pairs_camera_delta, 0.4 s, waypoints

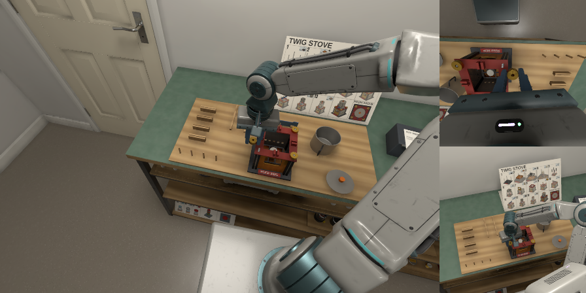R 104 -20 675, 0 58 81, -99 -11 7, 24. Camera 710, 0 -58 -81

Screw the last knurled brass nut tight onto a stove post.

position x=+23 y=+13 z=+1 rotation rx=+0.0 ry=-10.1 rz=-14.8 grip=-6
